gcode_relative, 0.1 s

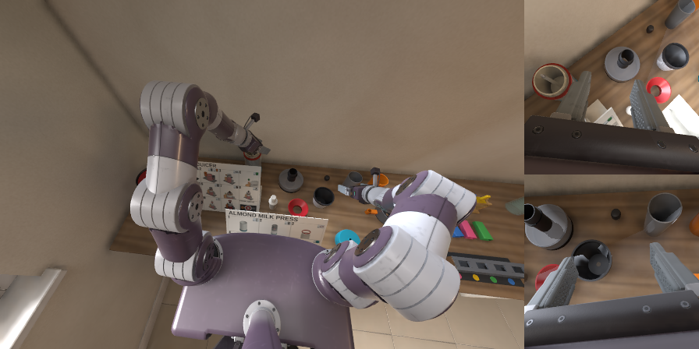R 434 -357 254, 63 11 -77, 18 -98 0, 94. L 523 59 380, 42 -49 -76, -76 -65 0, 52. Base. Camera 12 7 952, 54 6 -84, 10 -99 0

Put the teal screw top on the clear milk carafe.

M100 (base) 2.0 -0.1 -0.9
